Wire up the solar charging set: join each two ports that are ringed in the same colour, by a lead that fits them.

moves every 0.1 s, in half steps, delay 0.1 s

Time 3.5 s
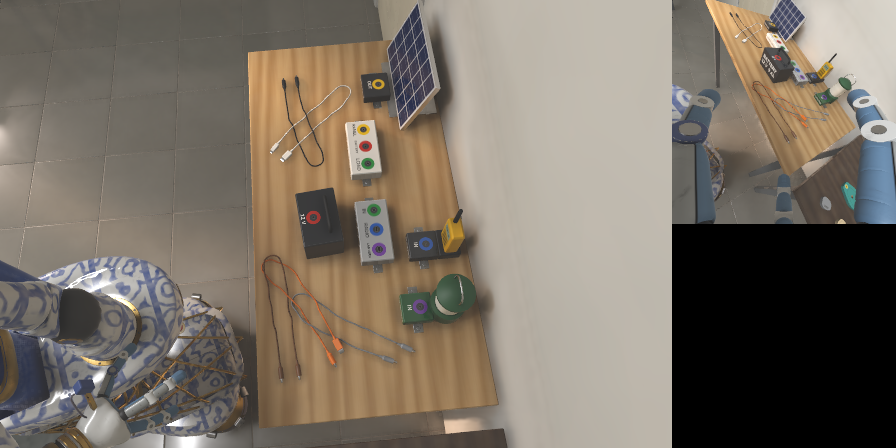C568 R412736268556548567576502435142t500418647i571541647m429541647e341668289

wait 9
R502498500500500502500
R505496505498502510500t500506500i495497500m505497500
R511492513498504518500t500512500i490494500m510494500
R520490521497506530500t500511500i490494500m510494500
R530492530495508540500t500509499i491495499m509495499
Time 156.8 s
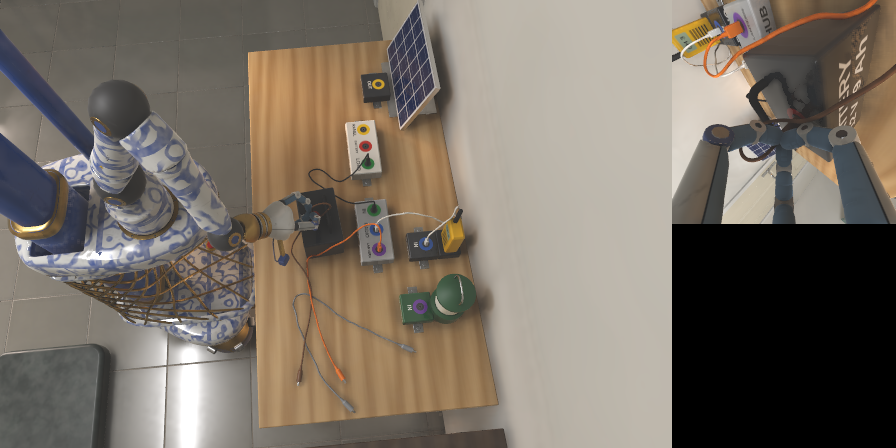C568 R475781369567560544429536560001t500490633i504502630m491505634e403674371

R498502502
R498500502
hold
hold
R498500500t500515489m519488483
R500498500t500510492i493496493m514491488
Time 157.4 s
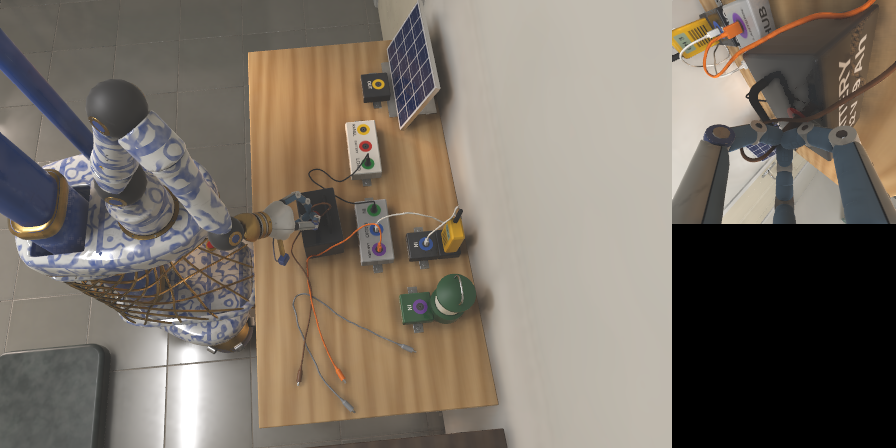C568 R475781369567561543429535560000t500491633i504502630m492506634e402673371

Rt500501497i502501499m503497495
R500498500t500494499i509505502m495502498
R498496500t500493500m494502499
Rt500493501i507505503m493503500
R500498500t500497501m496502501
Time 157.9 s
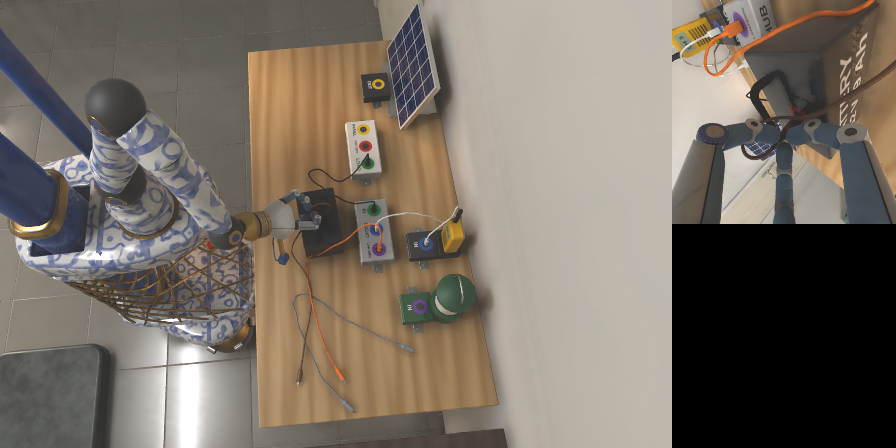C568 R475780369567561543429535560014t500484633i512507632m487508632e401673371

hold
hold
hold
R496496496
R492490495
R487484491
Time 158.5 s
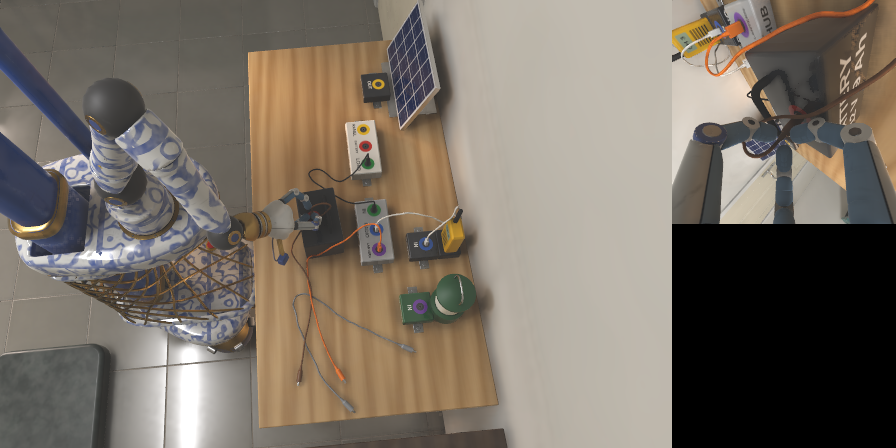C568 R474779369566561543428535560017t500483633i513508633m486508633e400672371

R483478489t500498499i503501500m498501500
R479472486t500496499i504502500m496502500
R477468484498500500500i504502500
R478468478484496499500t500498500m498501500
R482470473468490499500
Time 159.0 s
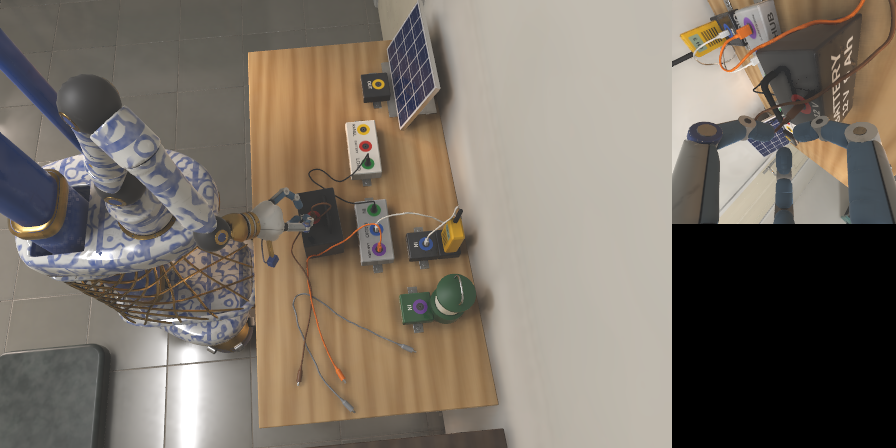C568 R470773365567561542428536560024t500480632i517510633m482510633e392670371

R491478467452484498500
R498484458438480497500
R506490449432476500500
R509494439430472502500
R514500431432472506500
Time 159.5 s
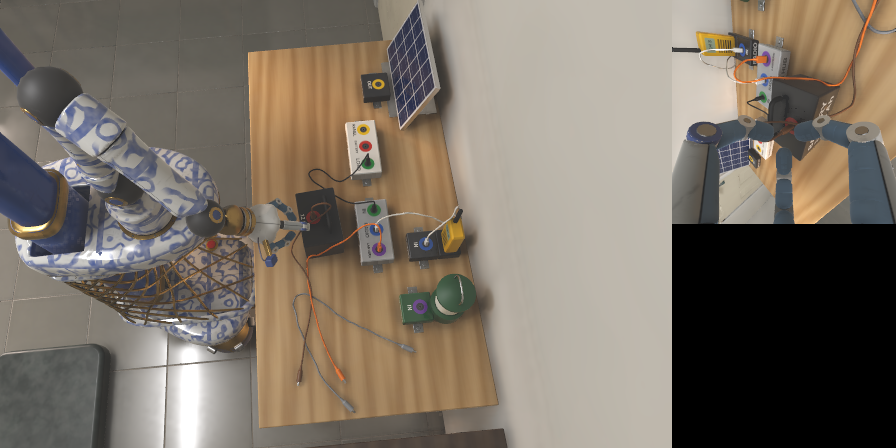C568 R469769352561578516421559515025t500479632i518510633m482510633e377667373

R517506422434470508500
R519512418439468511500
R520520412441468513500
R522524408441468515500
R522528408445466519500
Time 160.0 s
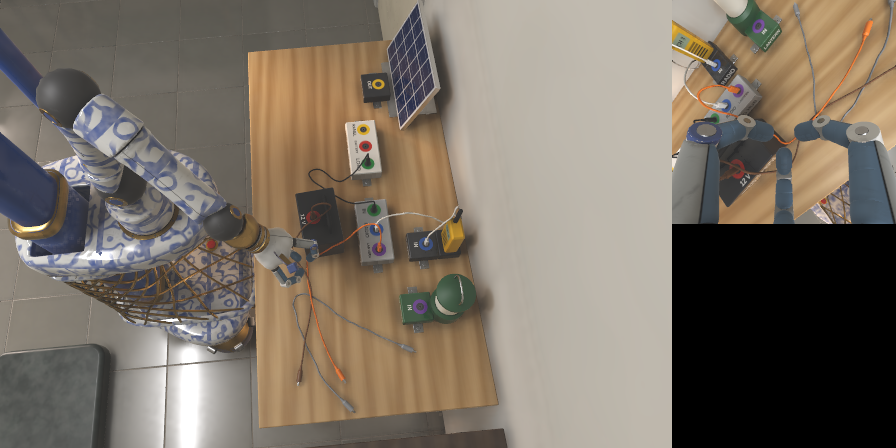C568 R473772329552584488420544460025t500479632i518510633m482510633e387669372

R522534408446464521500
R522540410448464523500
R523546416450462526500
R521552420452462530500
R520554430454462530500
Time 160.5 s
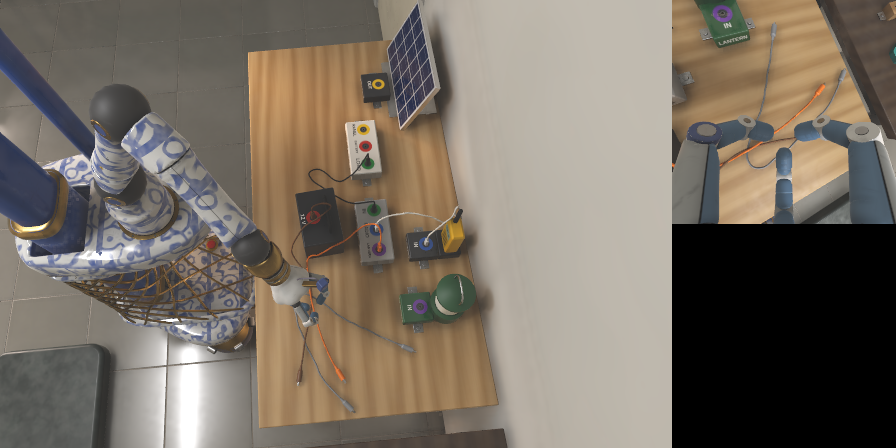C568 R479781307543584468434505425025t500479632i518510633m482510633e403674369

R519554438460464528500
R518556450472472523500
R517556460481482516500
R510542473491492509500
R507528483
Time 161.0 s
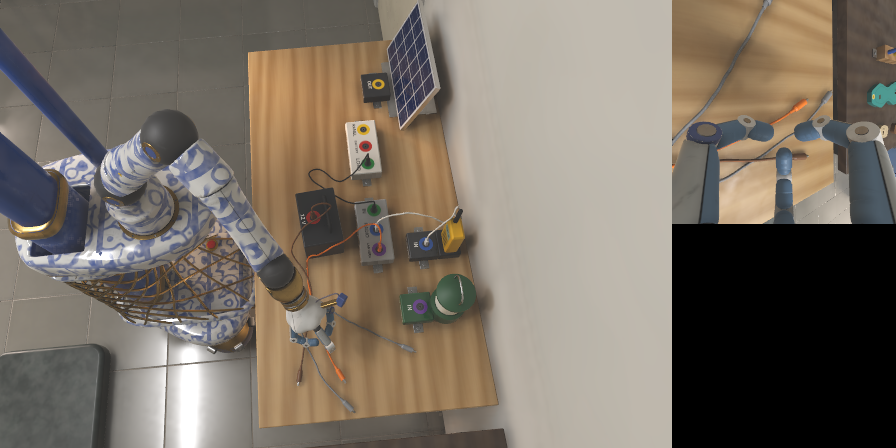C568 R483795293536582455457472414025t500479632i518510633m482510633e420685364

R503514494
hold
hold
R500500500
R502504496
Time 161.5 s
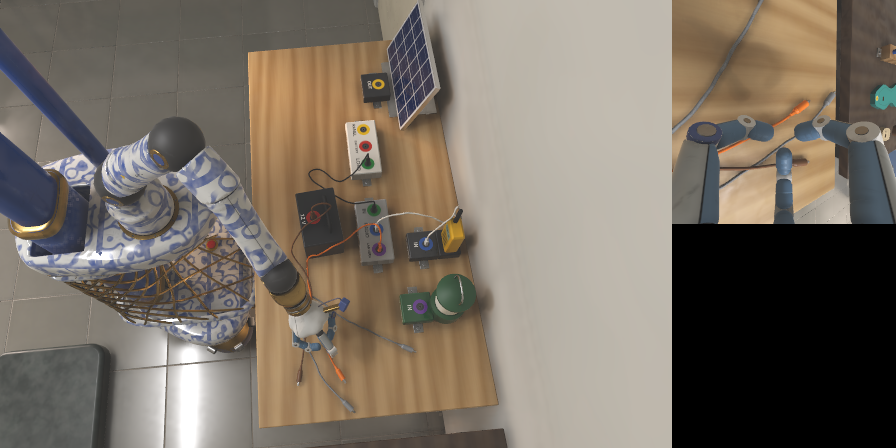C568 R484798292535582455457472414025t500479632i518510633m482510633e423688362

R506514479500504500500
R515526461500508500500
R520538452500508500500
R518540456498506500500
R515536467
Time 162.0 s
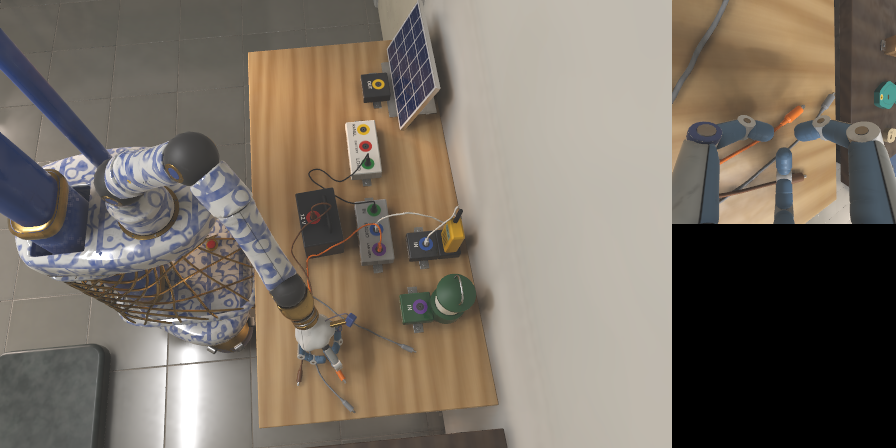C568 R488805282533582453453471417025t500479632i518510633m482510633e430696357

R514532479500502498500
R509524487
R505516492
R505512494
hold
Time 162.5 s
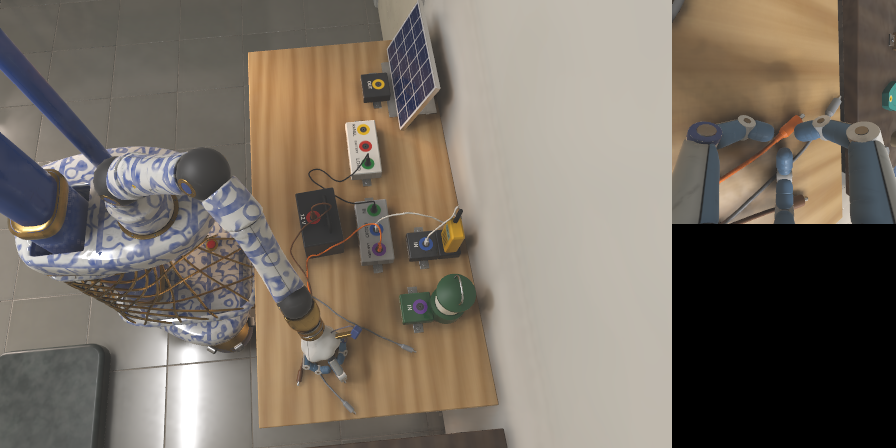C568 R490809279532582453452471417024t500480632i518510633m483511632e433701354

hold
Rm498500502
Rt500499501
Rm498499502
R504512496
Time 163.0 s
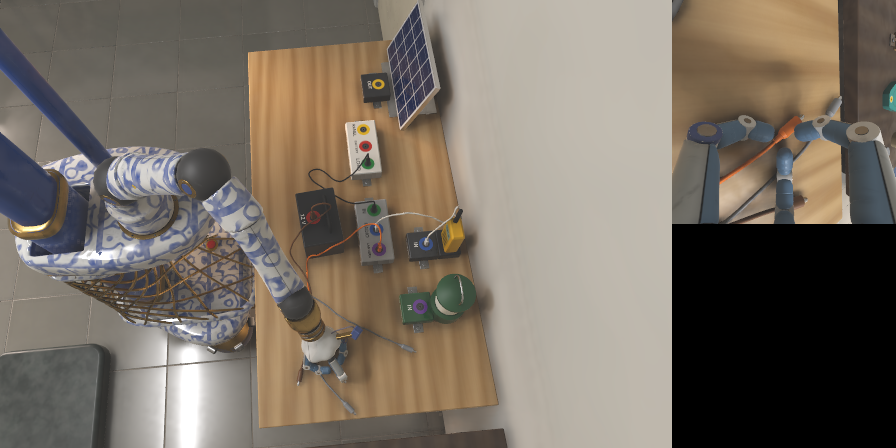C568 R490809279532582453452471417024t500480632i518510633m483510632e433701354

hold
R504514496t500505501i496497500m503498501
hold
Rt500505500i496497500m503497500
Rt500504500i495498500m503496500
Rt500504500i495498500m503496500
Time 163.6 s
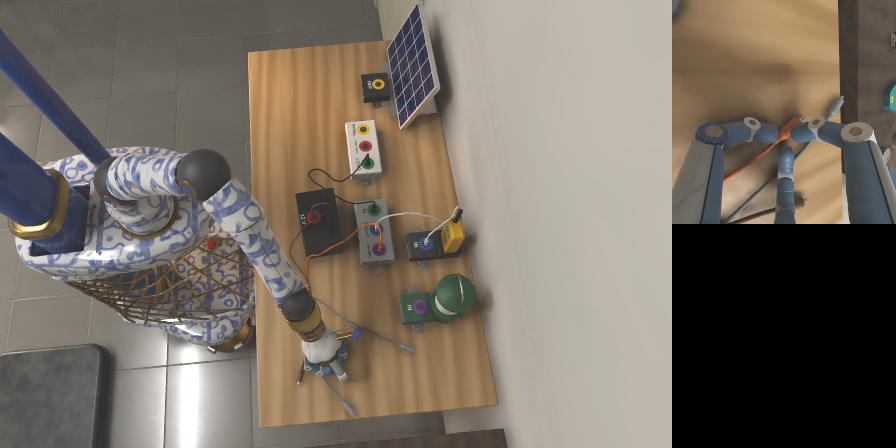C568 R490810279532582453452472417015t500485633i513507633m486510632e433701354

Rt500504500i495498500
Rt500504500i499500500m503496501
Rt500499500
Rm503496501
Ri500499500m503495500
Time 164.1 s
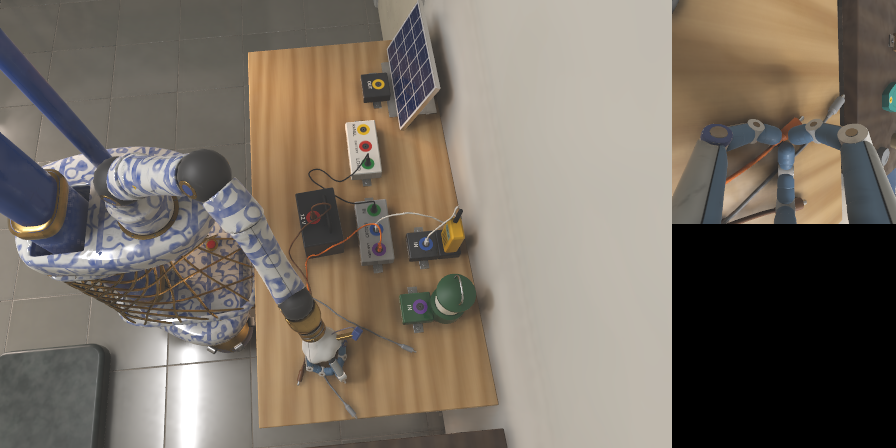C568 R490810279533582453452471417009t500488633i511507632m491508633e433701354

Rm503495500
Rm503495500
Rt500501499i498499499m501497498
Rt500504498i495498497m504495496
hold
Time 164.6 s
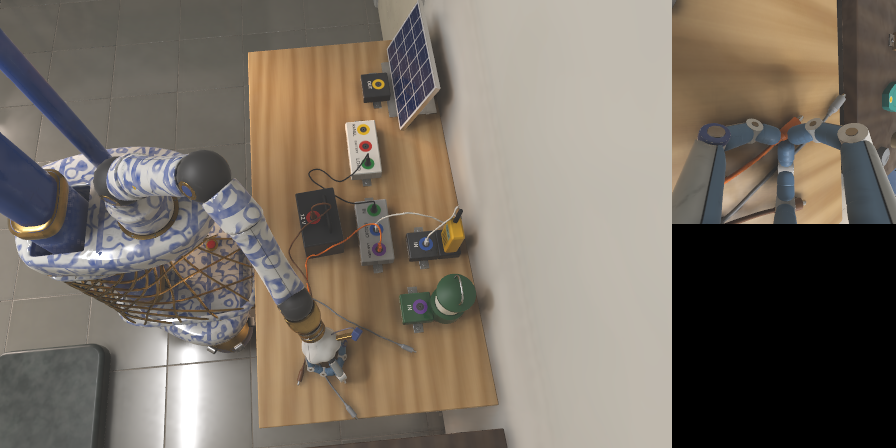C568 R490810279533582453452471417008t500487632i511506632m493507633e433701353

Ri495497498m504495496
Rt500504498i496497498m505494495
hold
Ri498499500m504495496
R502504500
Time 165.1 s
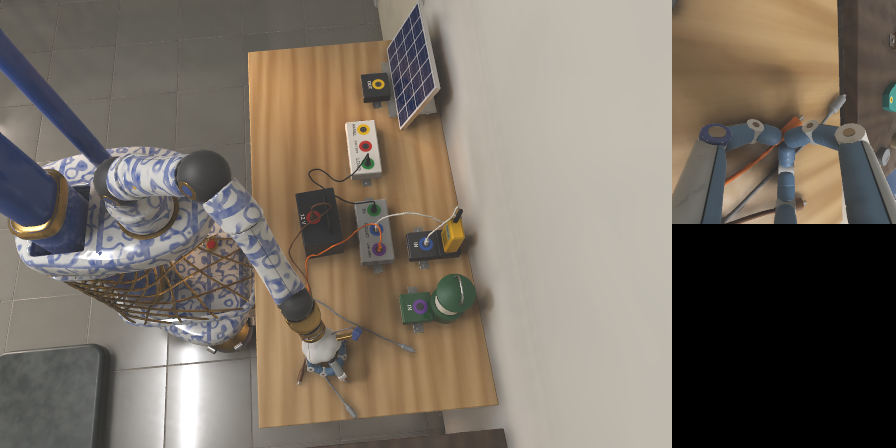C568 R490810279533582453452471417004t500488632i508504629m493507633e433701353

R502496500t500504497i497499499m505494495
R498480500t500504498i497499499m505493495
R492460499500504500500t500505497i496498498m506493494
R478446498500514500500t500504498i498499499m505494495
R460442499500526500500m506494496
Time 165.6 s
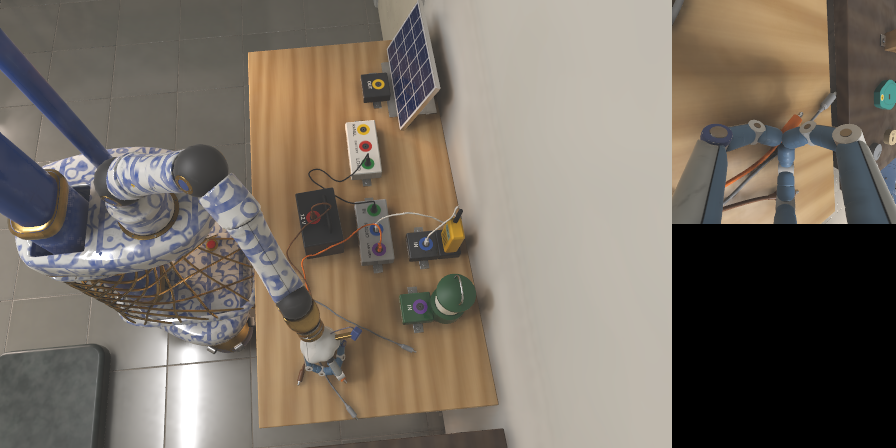C568 R488803278531582452449471419002t500489632i507503629m493507632e431697358

R442450499500536500500i497500499m506494495
R428470502500542500500t500505497i496499498m507493494
R420486505500546502500t500506497m508493493
R417496511500546502500t500506496i495498497
R413500520500546502500m509492492
